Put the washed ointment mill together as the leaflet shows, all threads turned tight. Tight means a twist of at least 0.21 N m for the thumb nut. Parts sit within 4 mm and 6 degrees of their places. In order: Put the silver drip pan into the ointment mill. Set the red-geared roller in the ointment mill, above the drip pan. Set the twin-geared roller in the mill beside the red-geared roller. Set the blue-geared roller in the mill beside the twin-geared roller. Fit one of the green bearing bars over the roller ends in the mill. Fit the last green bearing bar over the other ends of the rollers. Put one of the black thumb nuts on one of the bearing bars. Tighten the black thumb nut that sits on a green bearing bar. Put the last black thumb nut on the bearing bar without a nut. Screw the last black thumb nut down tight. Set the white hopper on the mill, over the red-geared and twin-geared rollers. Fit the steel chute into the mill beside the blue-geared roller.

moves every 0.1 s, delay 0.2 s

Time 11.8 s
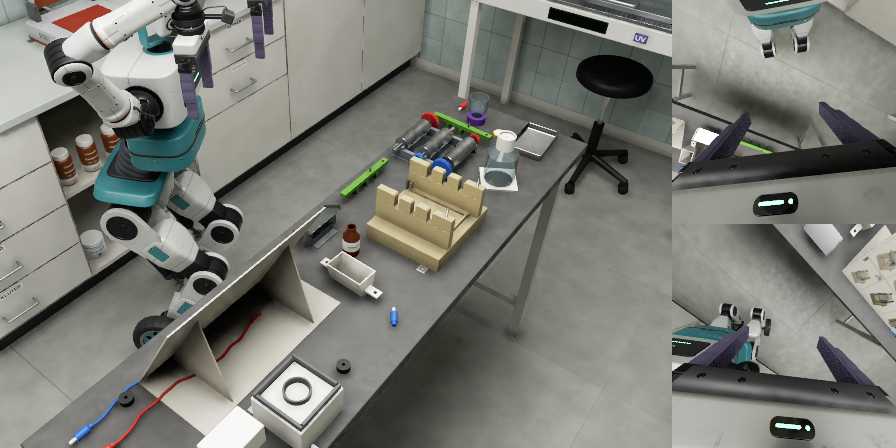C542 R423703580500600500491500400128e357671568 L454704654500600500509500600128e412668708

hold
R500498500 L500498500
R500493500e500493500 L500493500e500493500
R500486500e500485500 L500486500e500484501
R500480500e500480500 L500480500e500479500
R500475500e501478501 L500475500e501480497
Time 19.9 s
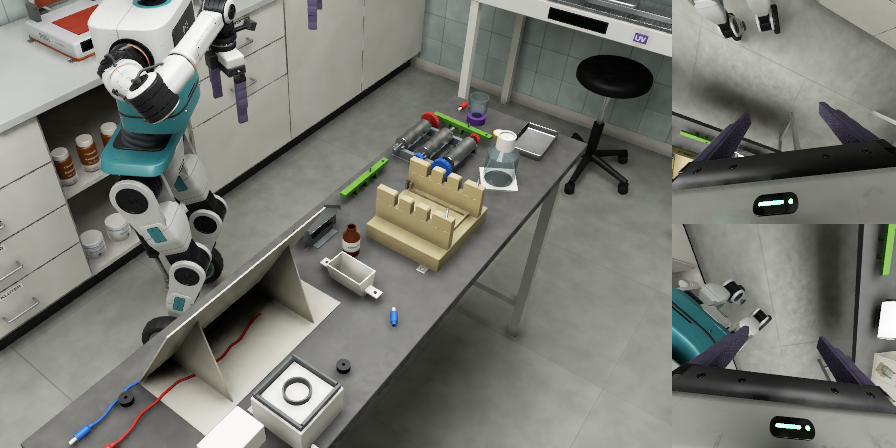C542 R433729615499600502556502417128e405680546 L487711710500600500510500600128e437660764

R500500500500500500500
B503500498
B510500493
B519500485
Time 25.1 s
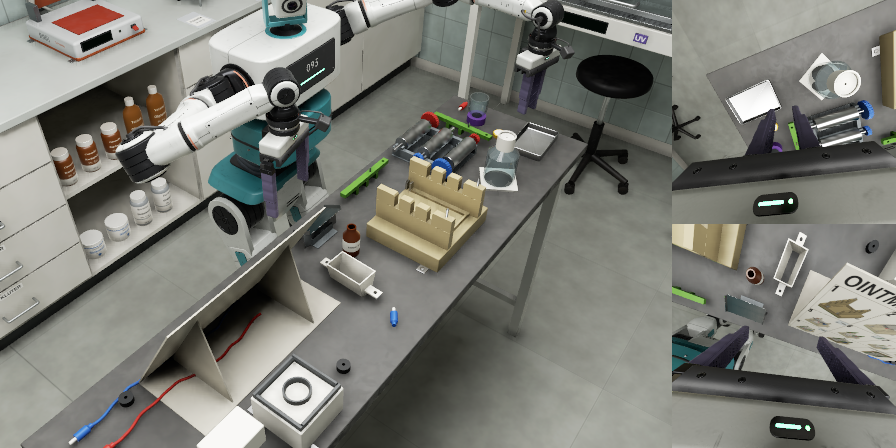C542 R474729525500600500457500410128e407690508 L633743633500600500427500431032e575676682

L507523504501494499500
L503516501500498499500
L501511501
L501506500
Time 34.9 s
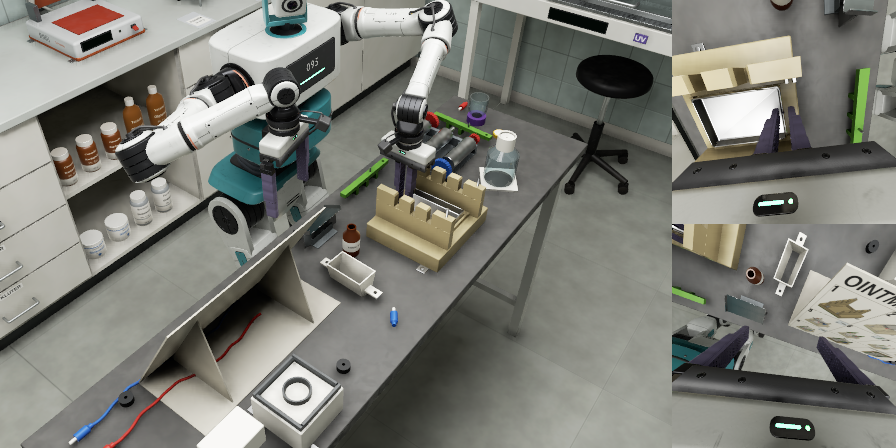C542 R474729525500600500457500410128e406690508 L544768570500600500422501562016e565681639

L503454516500500500540e501476521
L506460532501500501540e507478534
L509473548501500501540
L510486559
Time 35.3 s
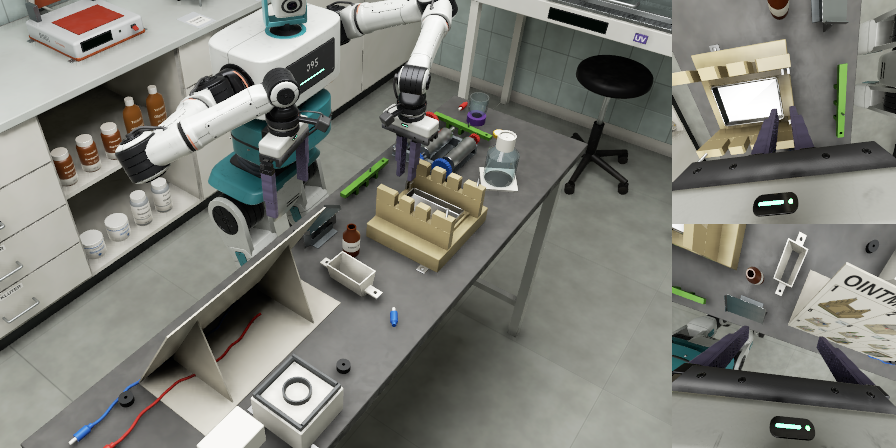C542 R474729525500600500457500410128e407690508 L545750575501600499422501562033e565672644

L510497563
L511504564
L512509564e505508563
L511511564
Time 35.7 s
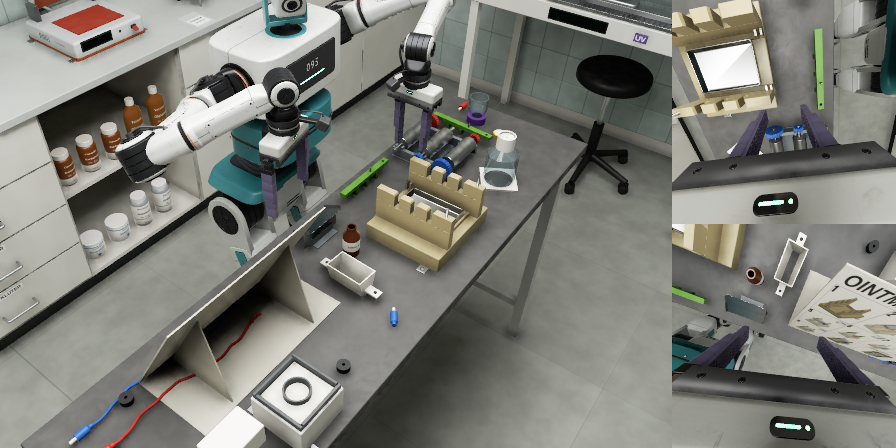C542 R474729525500600500457500410128e406690508 L549745600500600499422501562062e571668668

L511512564
L511513563
L511512560
L510511555501501500500
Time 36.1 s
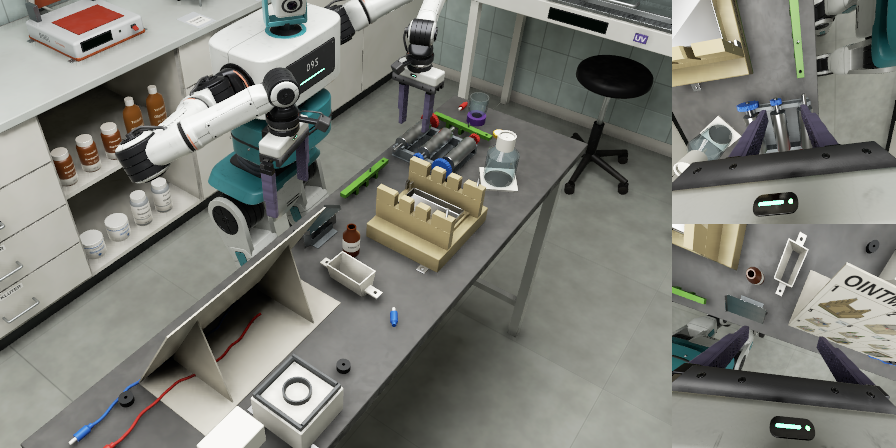C542 R474729525500600501457501410128e406690508 L555749627500600499422501562062e572674697

L507511543
L504511529
L503510515
L502510506
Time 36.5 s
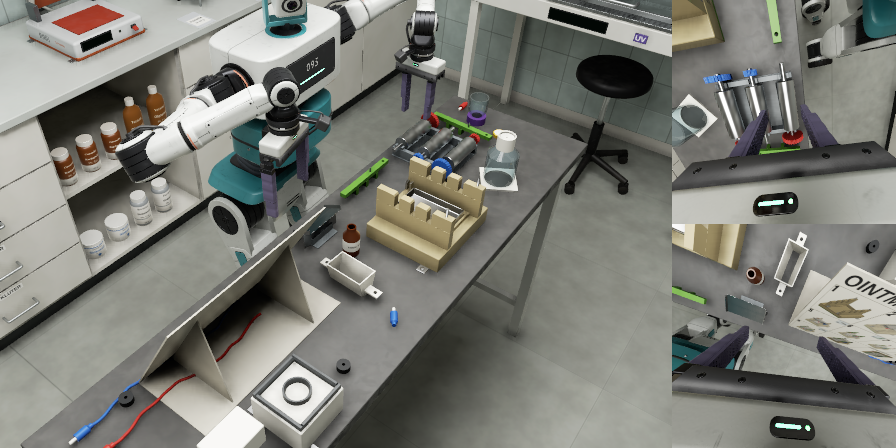C542 R474729525500600500457500410128e406690508 L558754648500600499422501563062e564687722

hold
L500503500
hold
hold
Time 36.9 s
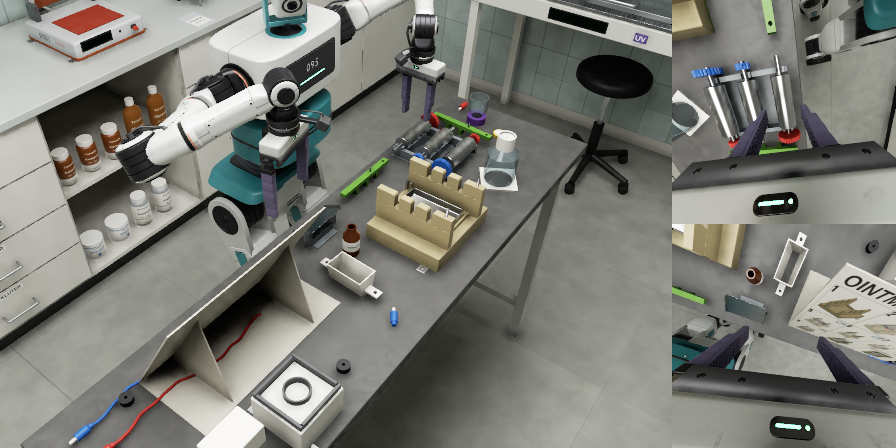C542 R474729525500600500457500410128e406690508 L559757651500600500422500563062e562690726

hold
L500506500e500498499
L500514500500499500500e500498499
L499524499e502504498
L499531499e503507498
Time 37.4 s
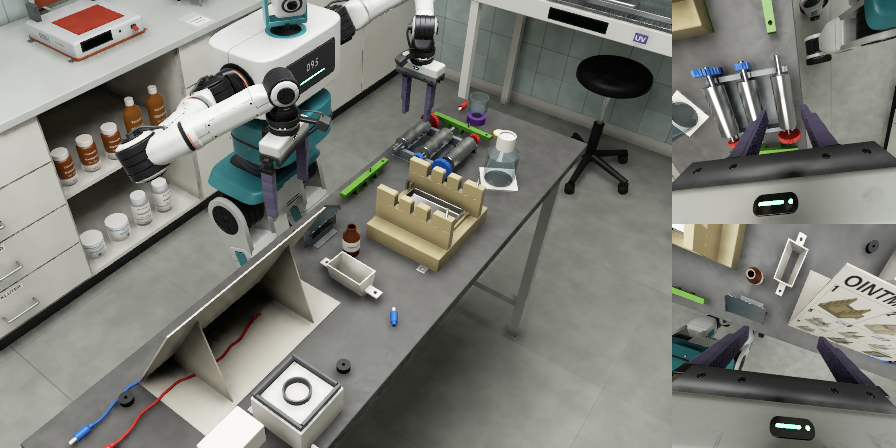C542 R474729525500600500457500410128e407690508 L559759651500600500422500563062e562690725

L499530499
L499524500
L500518500
L500512500
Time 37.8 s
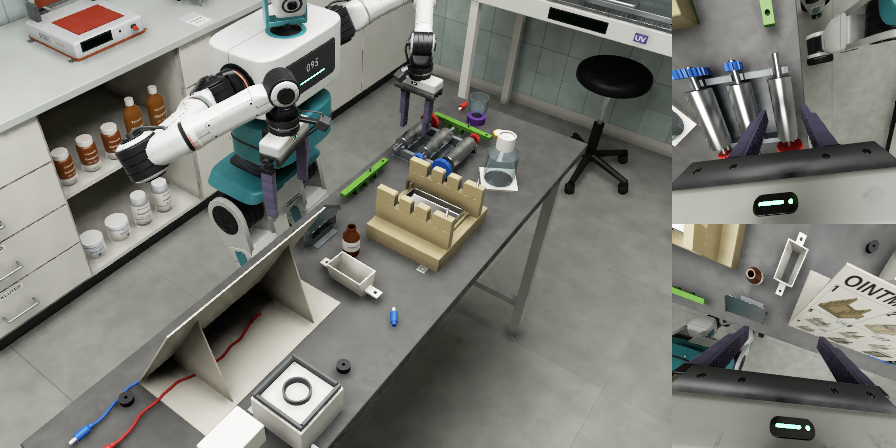C542 R474729525500600500457500410128e407690508 L558770650500600500422500562062e564692724

L500506500
L500502500
hold
L500500500500499500460
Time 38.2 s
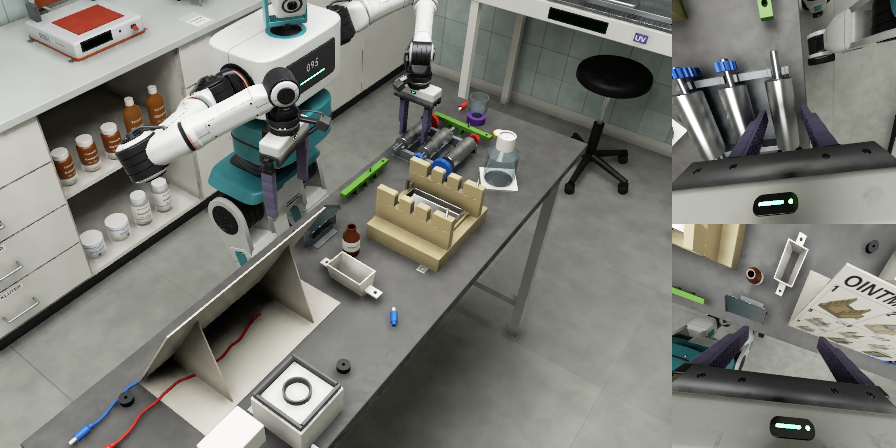C542 R474729525500600500457500410128e407690508 L558776650500600500422500562062e564693724

L500500500500499500460
L500500500500500500460
L500499500500500500460
L500499500500500500490
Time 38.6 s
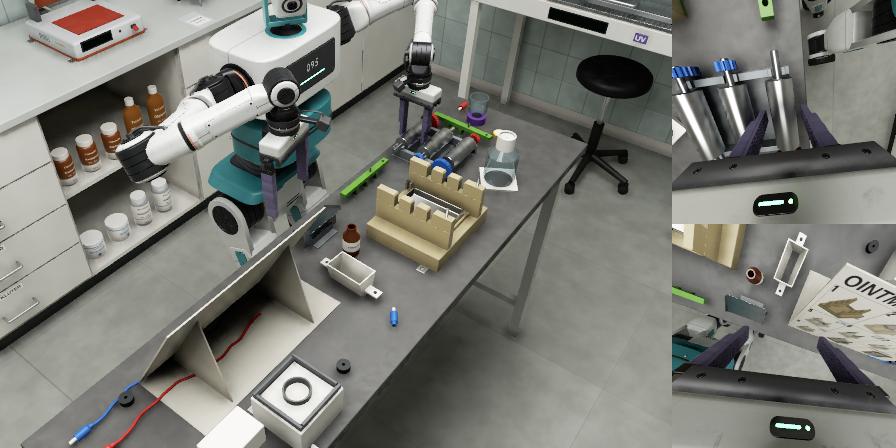C542 R474729525500600500457500410128e407690508 L558776650500600500421500562054e564693724

L500499500500500500490
L500499500500500500490
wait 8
L500490500
L500480500
L500465500
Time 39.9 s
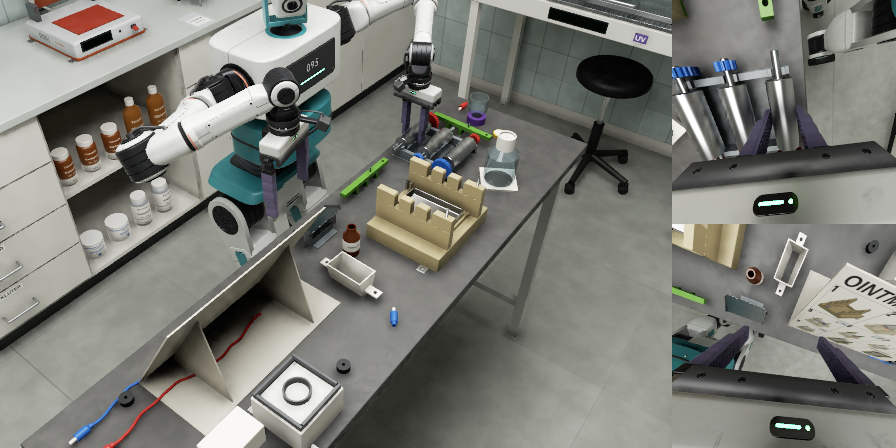C542 R474729525500600500457500410128e407690508 L558776650500600500421499562043e564693724

L500452499
L500446493
L501447484e506473484
L503457467e514465465
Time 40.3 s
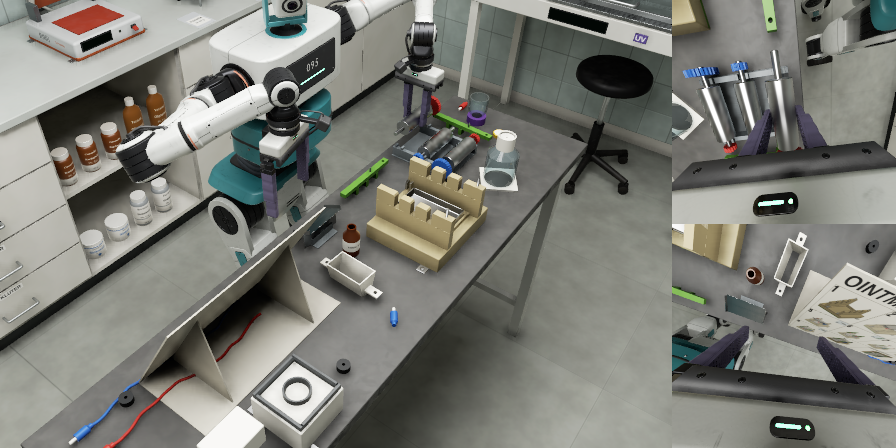C542 R474729525500600500457500410128e407690508 L558759650500600500421500562043e563691725

L505468450e518462449
L506480440e517466440
L507487436e513474438
L506492436e509482437
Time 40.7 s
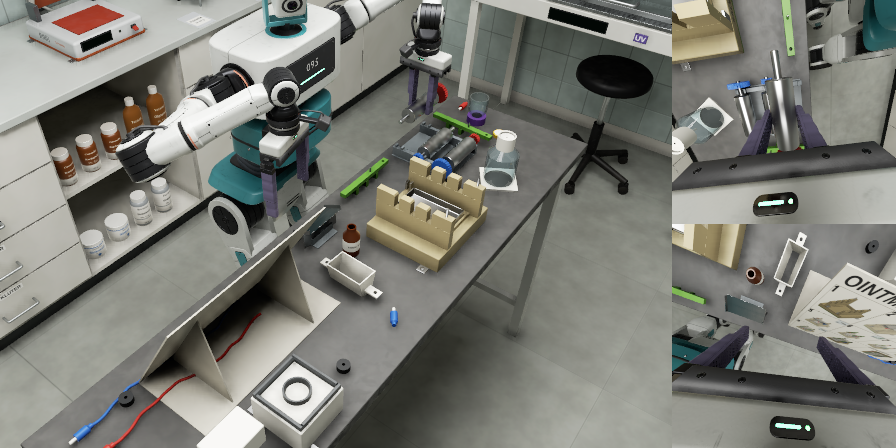C542 R474729525500600500457500410128e407690508 L560743634499600501421499562043e568677711

L506495435499501499500e505488438
L507495435e501493438
L507495435e497497440
L508496435e492500440
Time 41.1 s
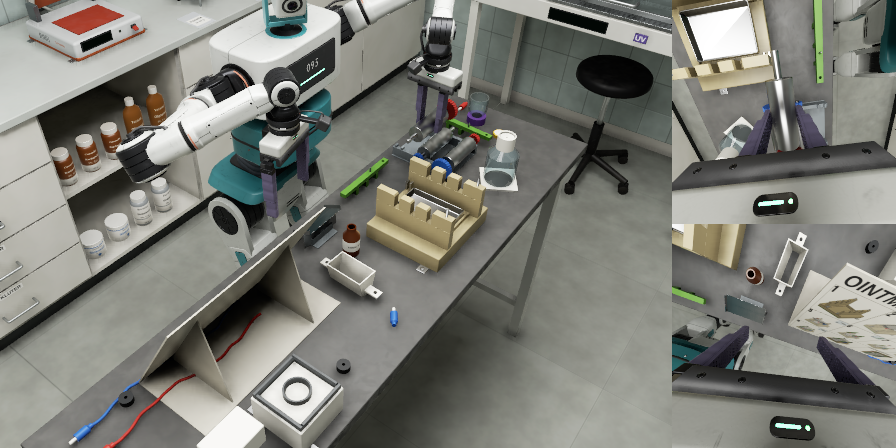C542 R474729525500600500457500410128e407690508 L562740605499600501422499562043e572669683

L508496435e487503440
L508496436e482507439
L508496437e477512440
L507496442e472514443
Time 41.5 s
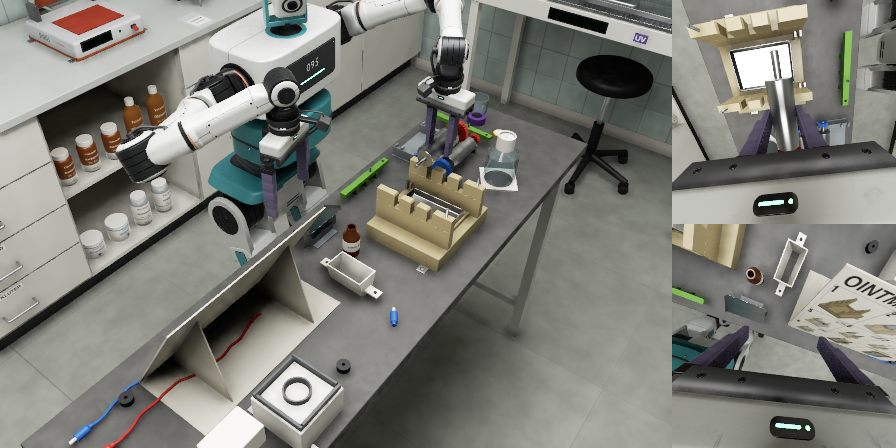C542 R474729525500600500457500410128e407690508 L564738577499600501422499562043e568669655

L507498450e469516449
L506502466e476515465
L504507482e486511482
L504508494e496507494
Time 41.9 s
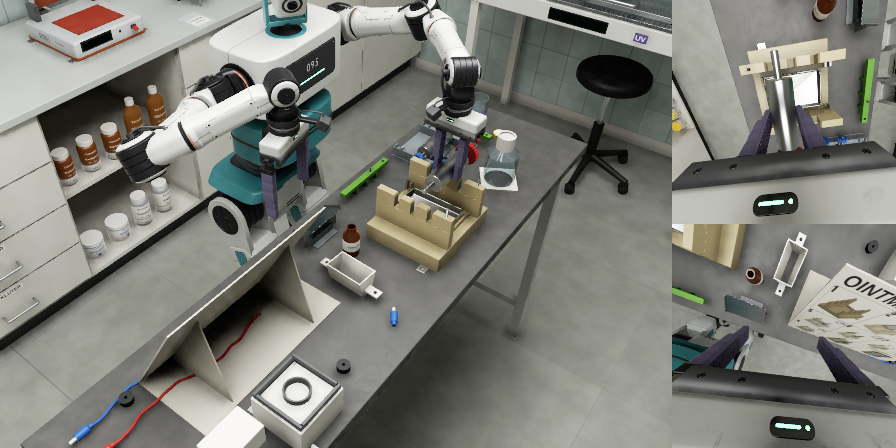C542 R474729525500600500457500410128e407690508 L566738554499600501422499562043e556675629

L503507499e500504500
L501504500e501501502
L500501501e500499502
hold
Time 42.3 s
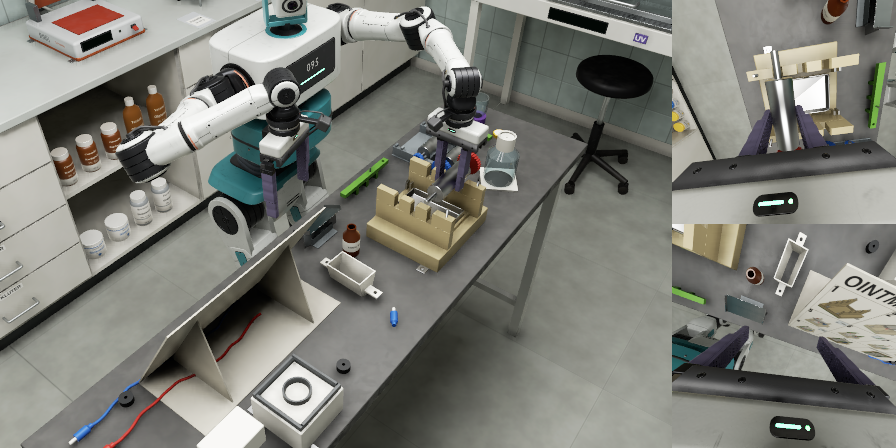C542 R474729525500600500457500410128e407690508 L567742550500600500422500562043e552679624

hold
hold
L501500500
L501502500500500499500
L501504501501500499500
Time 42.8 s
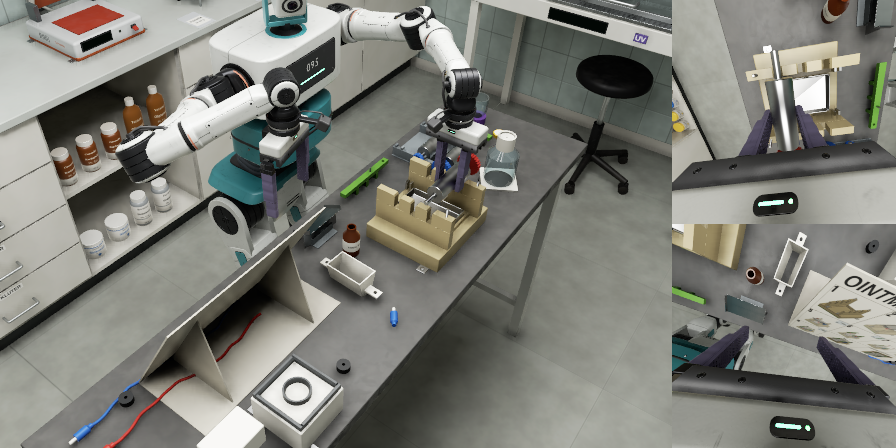C542 R474729525500600500457500410128e406690508 L567742551500600500422500562043e553679624

L501503501
L500504500
L500504500
L500504500
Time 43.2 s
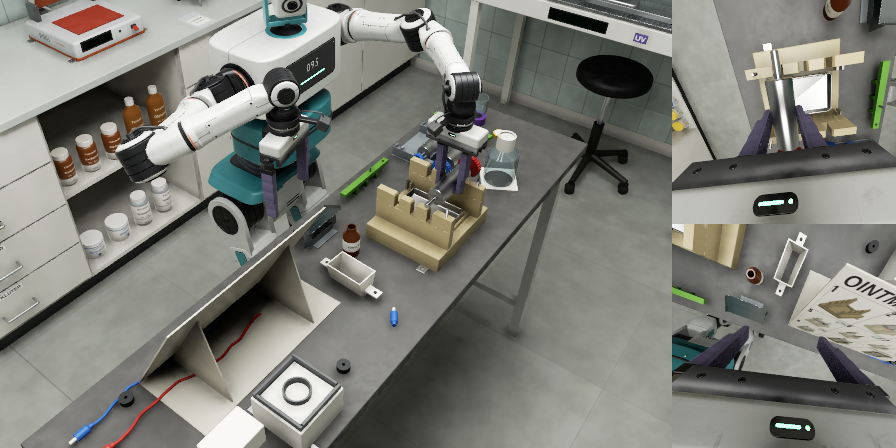C542 R474729525500600500457500410128e406690508 L568744551501600501422500562043e553680624

L500503500
L499504501
L500504501
L500504501
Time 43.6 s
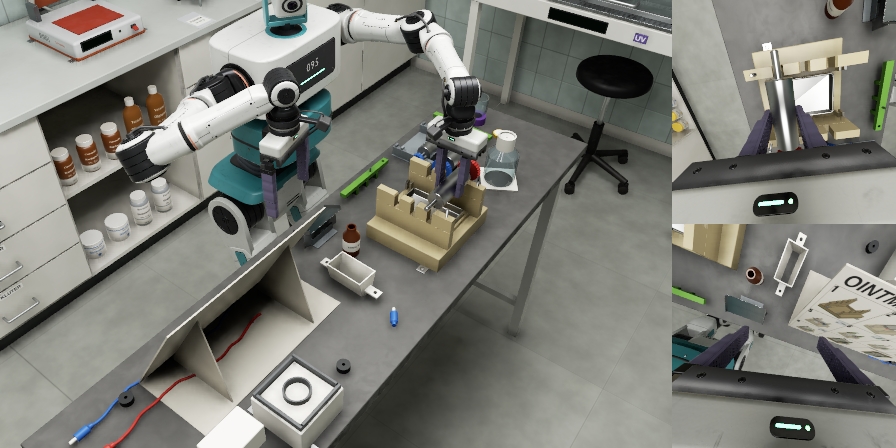C542 R474729525500600500457500410128e407690508 L568747551501600501422500562043e553681624

L500504500
L500504500
L500504500
L500504500
